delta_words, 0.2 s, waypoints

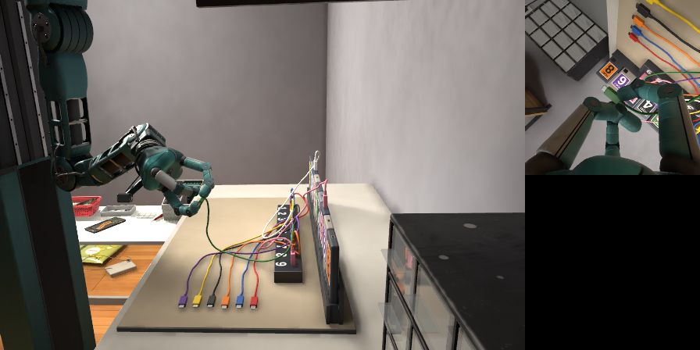R -124 257 726, 73 48 -50, 37 33 87, 24, tips 0 29 107, 14 8 136, -14 8 136. Base. Camera 436, -1 27 96, 100 3 0

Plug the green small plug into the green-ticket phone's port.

R right 20 up 16 away 18 tipaway 2 cw 1 tipright 14 close 16t500500500i479488480m522487479 B500500500
